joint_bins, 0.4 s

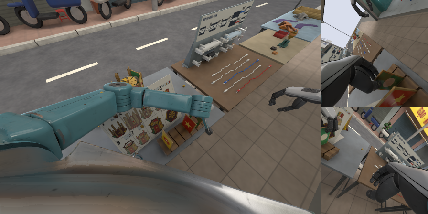R joints 78 72 -82 81 107 -48 -37, 520 -430 238, 3 -1 -100, 81 59 2, 21, tips 15 29 124, 24 65 125, 6 65 125. L joints 63 2 -86 94 25 -80 48, 428 -97 164, 13 18 -97, -78 63 2, 11, tips 15 -35 124, 24 -61 124, 6 -62 124. Torso joints 402. Base. Head 15 56. Camera 108 18 647, 54 15 -83, 26 -97 0

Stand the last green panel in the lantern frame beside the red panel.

128 128 128 128 128 128 128 59 128 128 128 128 128 128 128 128 128 127 128 127 127 127 129 128 35 128 131 129 128 128 129 128 128 129 128 128 128 128 128 128
